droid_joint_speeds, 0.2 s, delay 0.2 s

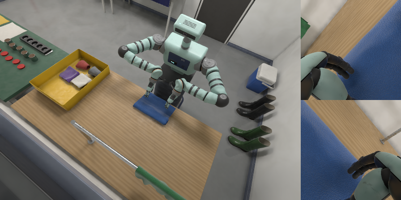R joints 96 51 -84 133 83 -108 142, 437 -69 877, -1 0 -100, 100 -1 -1, 54, tips 12 6 104, 18 73 105, 4 73 105. L joints 91 60 -82 138 79 -104 135, 434 110 877, -1 0 -100, -100 1 1, 54, tips 13 -6 105, 18 -73 105, 3 -73 105. Torso joints 177. Base. Camera 1029 200 1832, -49 -20 -85, -53 84 10

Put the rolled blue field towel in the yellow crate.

[0.00, 0.03, 0.11, -0.29, 0.01, 0.18, -0.39, 0.14, 0.002, -0.013, 0.000, 0.000, 0.017, 0.000, 0.000, 0.014, 0.000, 0.02, 0.00, 0.10, -0.30, 0.04, 0.19, -0.36, 0.14, 0.000, 0.013, 0.000, 0.000, -0.009, 0.000, 0.003, -0.013, 0.000, 0.000, 0.000, 0.000, 0.00]
